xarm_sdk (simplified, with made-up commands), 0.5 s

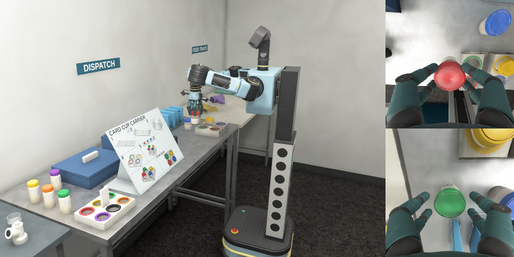R 527 -173 920, 0 0 -100, 2 100 0, 71, tips 19 -44 131, 19 43 131, -19 44 131, -19 -44 131. L 436 88 1013, 1 0 -100, -3 -100 0, 40, tips 19 28 130, 19 -28 130, -19 -31 131, -19 32 131. Base. Camera -246 1768 1530, 36 -87 -32, -92 -38 0
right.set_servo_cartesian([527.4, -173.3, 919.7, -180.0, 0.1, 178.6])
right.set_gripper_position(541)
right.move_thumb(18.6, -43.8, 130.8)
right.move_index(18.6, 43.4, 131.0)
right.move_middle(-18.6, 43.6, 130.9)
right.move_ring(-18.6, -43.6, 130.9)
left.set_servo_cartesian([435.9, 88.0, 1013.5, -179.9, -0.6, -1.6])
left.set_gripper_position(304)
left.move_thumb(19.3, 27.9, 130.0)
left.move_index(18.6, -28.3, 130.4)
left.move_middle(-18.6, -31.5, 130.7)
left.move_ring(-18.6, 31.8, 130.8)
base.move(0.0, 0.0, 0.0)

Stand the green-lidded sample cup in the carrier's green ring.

right.set_servo_cartesian([527.4, -173.4, 919.7, -180.0, 0.1, 178.6])
right.set_gripper_position(544)
right.move_thumb(18.6, -44.1, 131.3)
right.move_index(18.6, 43.8, 131.0)
right.move_middle(-18.6, 44.0, 130.9)
right.move_ring(-18.6, -44.0, 130.8)
left.set_servo_cartesian([340.4, 16.4, 1007.0, -180.1, -0.1, -1.6])
left.set_gripper_position(190)
left.move_thumb(18.9, 15.9, 127.1)
left.move_index(18.6, -8.5, 124.7)
left.move_middle(-18.6, -7.4, 124.0)
left.move_ring(-18.6, 7.9, 124.2)
base.move(0.0, -0.1, 0.0)
